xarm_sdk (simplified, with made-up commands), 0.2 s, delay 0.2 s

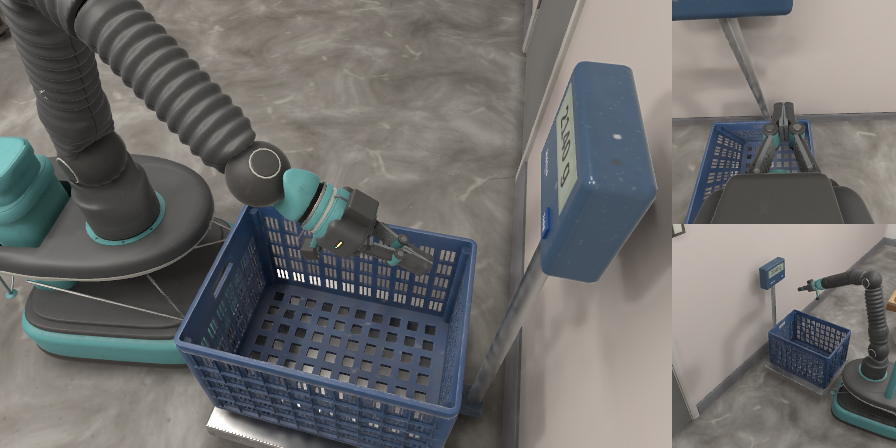R 681 -296 656, 86 -15 -48, -17 -98 0, 0. Camera 625 -667 1164, -9 64 -76, 100 9 -3
arm.set_servo_cartesian([681.4, -296.3, 655.7, 180.0, -61.1, -10.0])
arm.set_gripper_position(0)

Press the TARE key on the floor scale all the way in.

arm.set_servo_cartesian([722.5, -284.0, 703.4, 180.5, -77.8, -10.5])
arm.set_gripper_position(1)
